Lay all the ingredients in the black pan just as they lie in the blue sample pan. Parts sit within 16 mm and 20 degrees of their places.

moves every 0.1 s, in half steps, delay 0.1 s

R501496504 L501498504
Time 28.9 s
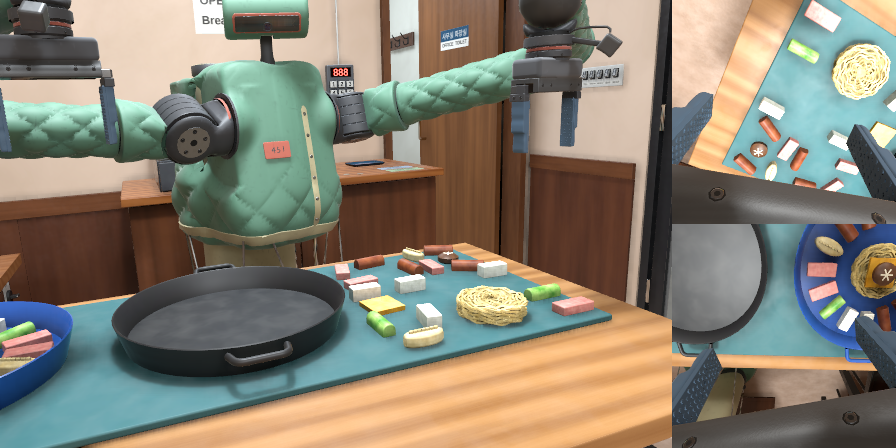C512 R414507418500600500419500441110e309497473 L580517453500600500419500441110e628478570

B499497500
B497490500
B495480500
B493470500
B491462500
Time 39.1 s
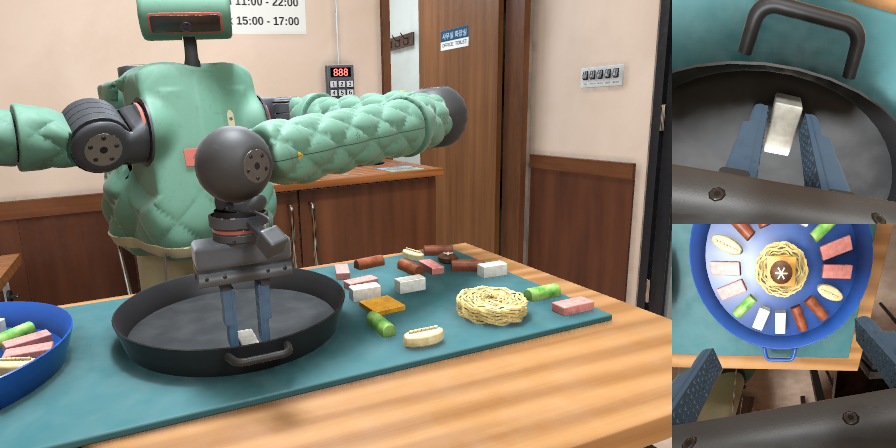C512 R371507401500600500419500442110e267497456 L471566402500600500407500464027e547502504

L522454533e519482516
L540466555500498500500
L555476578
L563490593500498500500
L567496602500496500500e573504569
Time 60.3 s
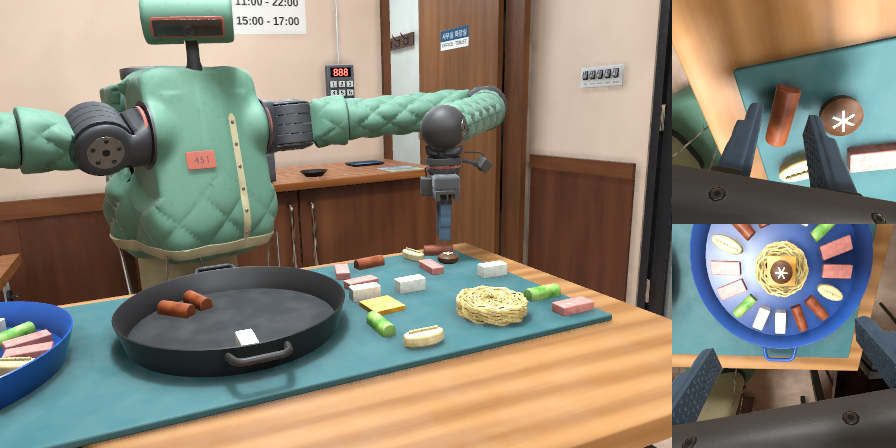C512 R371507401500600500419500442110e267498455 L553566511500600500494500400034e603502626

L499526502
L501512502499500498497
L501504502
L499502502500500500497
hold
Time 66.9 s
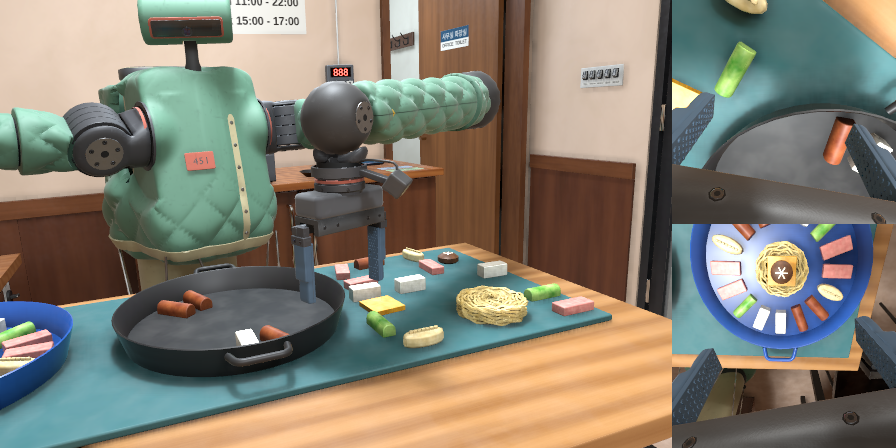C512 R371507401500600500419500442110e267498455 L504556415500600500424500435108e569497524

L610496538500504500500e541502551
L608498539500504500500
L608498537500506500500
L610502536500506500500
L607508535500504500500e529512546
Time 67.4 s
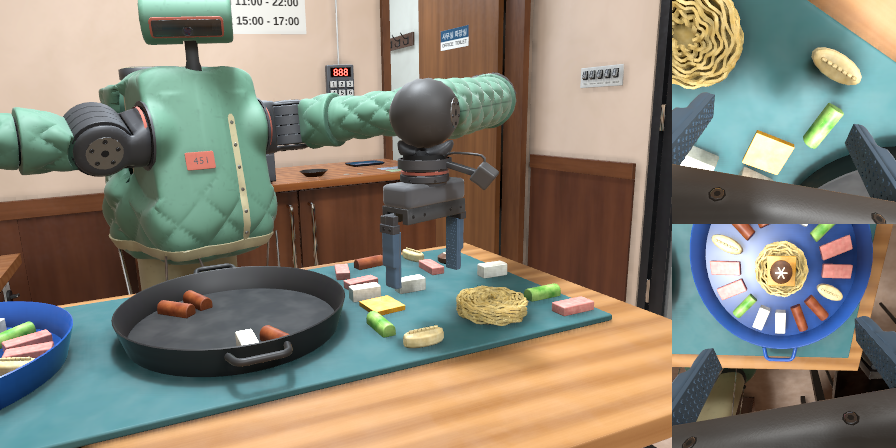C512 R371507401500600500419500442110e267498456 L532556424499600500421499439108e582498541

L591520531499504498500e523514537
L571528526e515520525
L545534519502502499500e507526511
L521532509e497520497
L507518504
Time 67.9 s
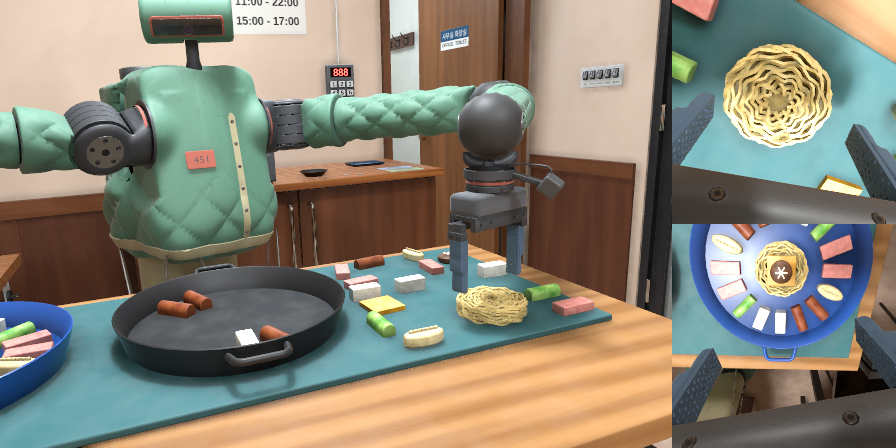C512 R371507401500600500419500442110e267498456 L553562430500600500419500441108e589501552

L503506503
hold
hold
hold
hold
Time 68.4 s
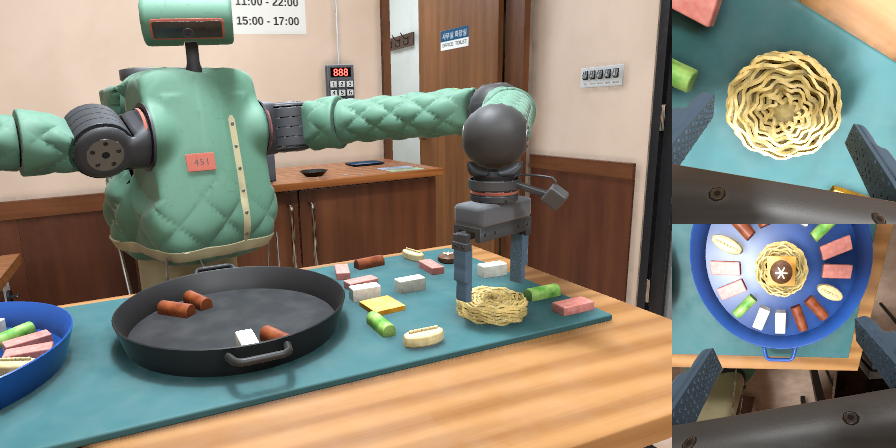C512 R371507401500600500419500442110e267499455 L554565431500600500419500441108e589502553

L501516502500500500497
L499534504498500501496
L499536504
L501524504
L501512504500500500497
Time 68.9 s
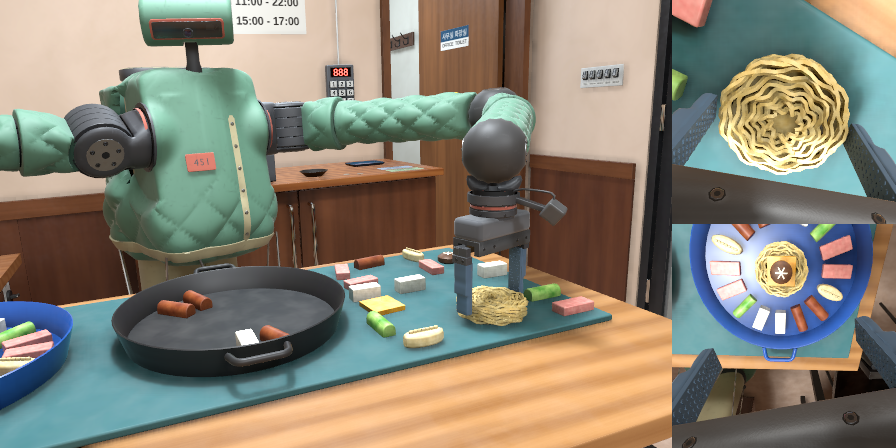C512 R371507401500600500419500442110e267499455 L554571431500600500419500441104e589505553

L499506504
L499500502500500500497
hold
L501496502500500500497
hold
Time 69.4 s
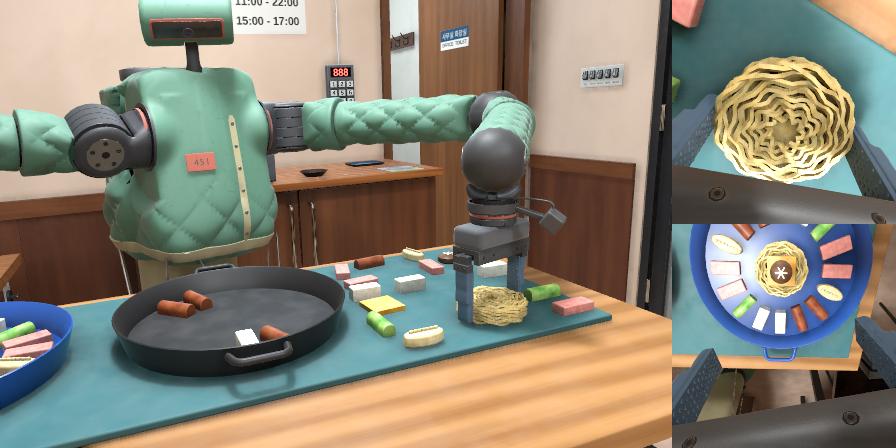C512 R371507401500600500419500442110e267499455 L554573431500600500419500441098e589506553

hold
hold
L501498502500500500497
L501498502500500500496
L501498502500500500509
L501498504500500500497
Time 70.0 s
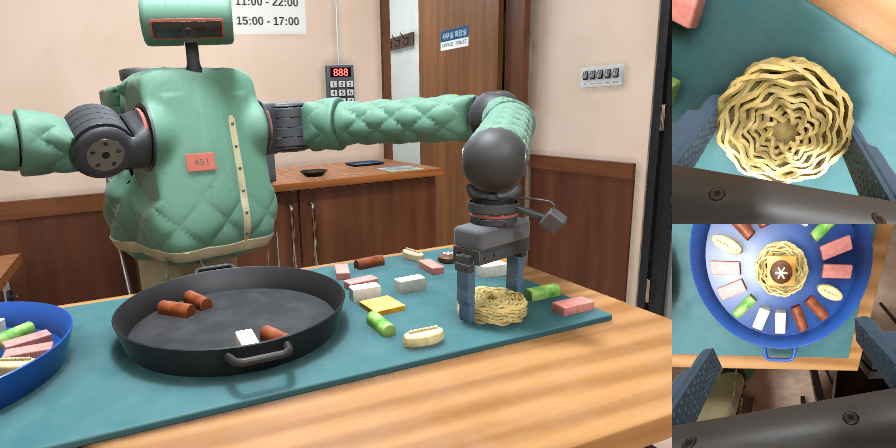C512 R371507401500600500419500442110e267499455 L554573431500600500419500441093e589506552

L501498504500500500496
hold
L501498502498500501509
L501498502498500501497
hold
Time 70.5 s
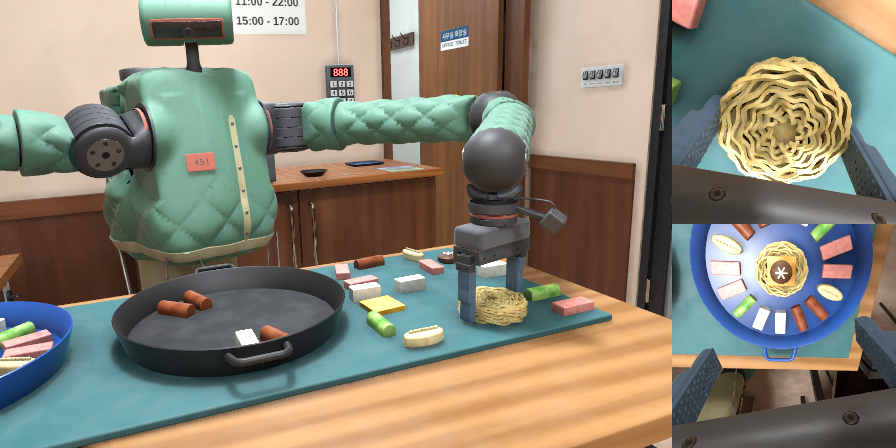C512 R371507401500600500419500442110e267499455 L554573431500600500419500441091e589506553

hold
hold
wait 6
L499498502500500500497
L499498502500500500496
L501498502500500500509
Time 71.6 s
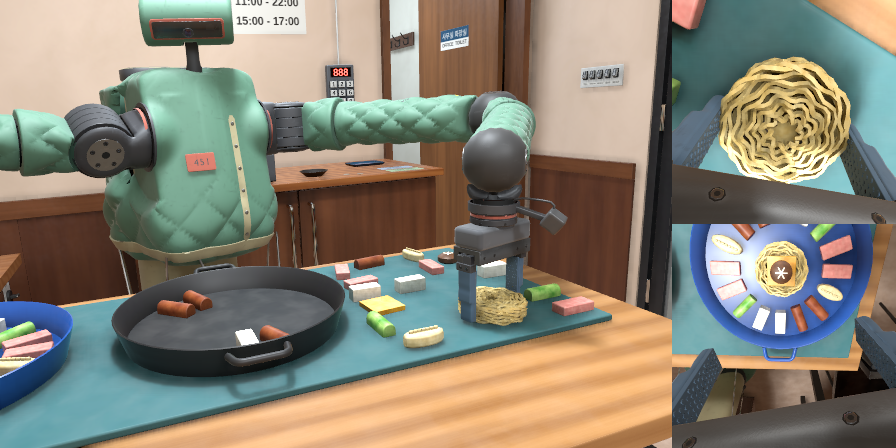C512 R371507401500600500419500442110e267499455 L554573431500600500419500441089e589506553

L501498504500500500497
hold
hold
L501496502
hold
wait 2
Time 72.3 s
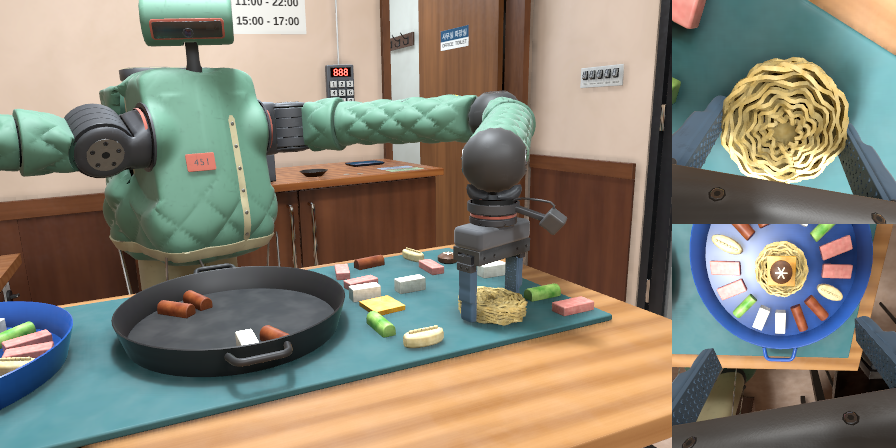C512 R371507401500600500419500442110e267499455 L554573431500600500419500441086e589506553

L499470502
L499444502e495476489
L497430503e492466488
L488434503
L468450503
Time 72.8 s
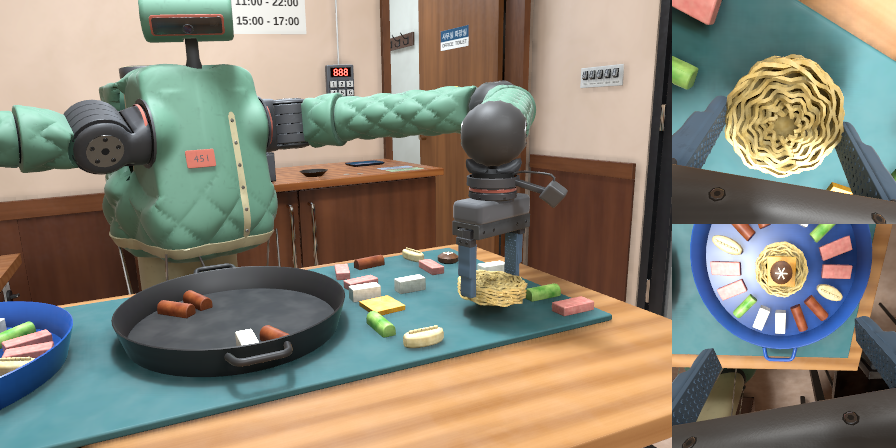C512 R371507401500600500419500442110e267497456 L554563431500600500419500441086e589501553

L444456499
L419478501500500500497
L401492500
L395498502e472500450
L394498500500500500497e469496448
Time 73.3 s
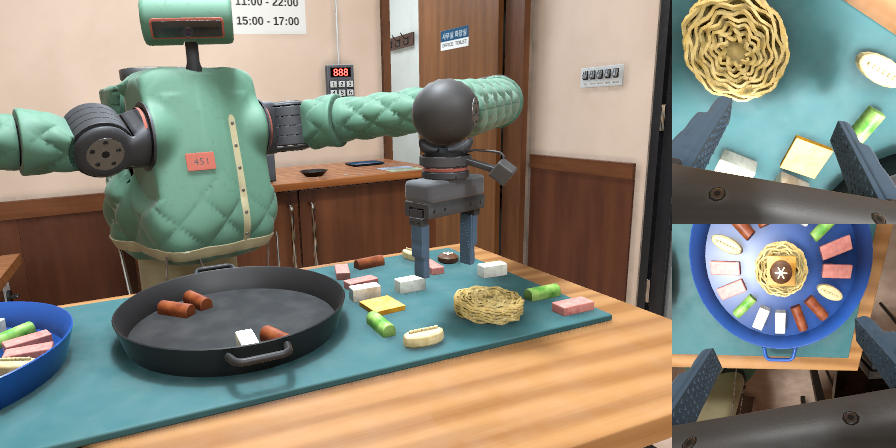C512 R371507401500600500419500442110e267498456 L535556430500600500419500441082e586498548

L413496501e474500457
L449498504500500500497e481506470
hold
L503498503501500502497
hold
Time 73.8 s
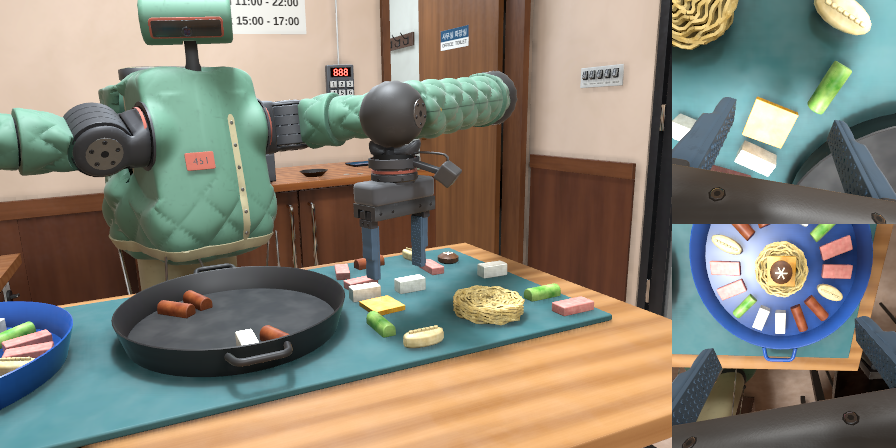C512 R371507401500600500419500442110e267498455 L521556430501600500419500441073e582497541

L499498502500500500497
hold
L499496502498500501497
hold
L503498503500500500497
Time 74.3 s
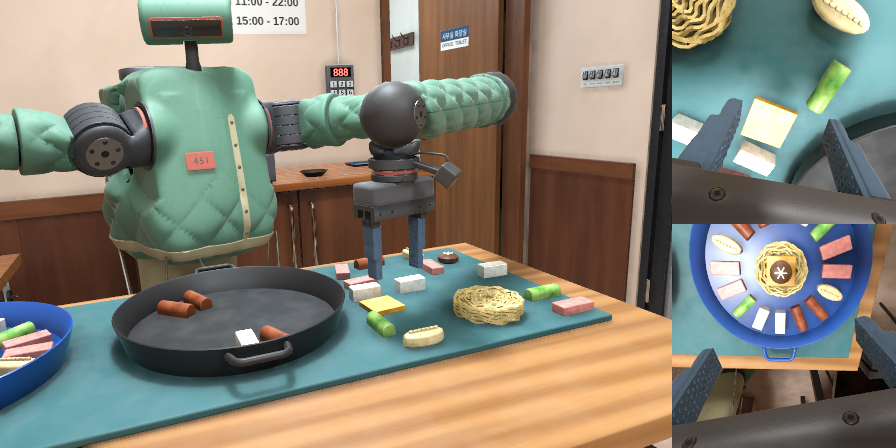C512 R371507401500600500419500442110e267498456 L520556430500600500419500441067e582497541

hold
L501496502500500500497
L501496502
L501498504500500500497
L501498504
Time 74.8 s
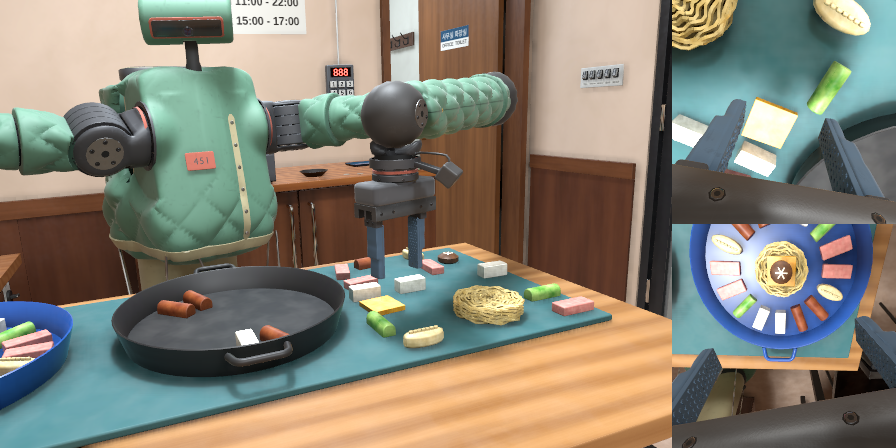C512 R371507401500600500419500442110e267498455 L521556430500600500419500441058e582497541

L499498504500500500497
hold
L501496502500500500497
L501496502
L501496502500500500497
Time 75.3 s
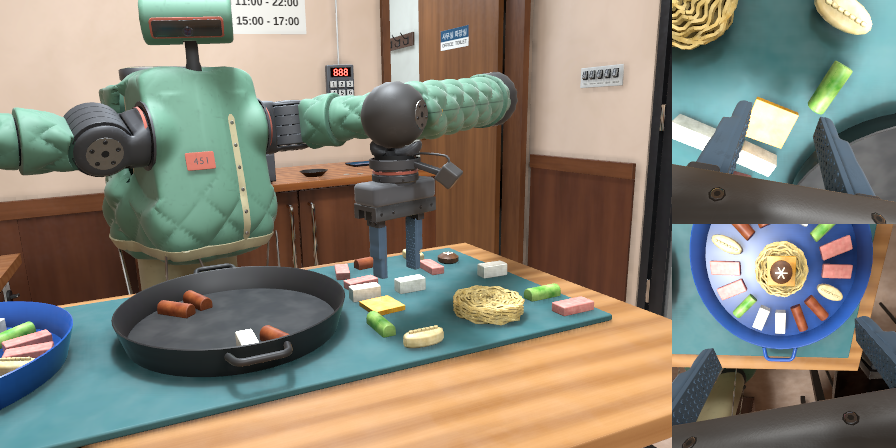C512 R371507401500600500419500442110e267498455 L521556430500600500419500441052e582497541

hold
L501498502498500501497
hold
L501498504500500500497
hold
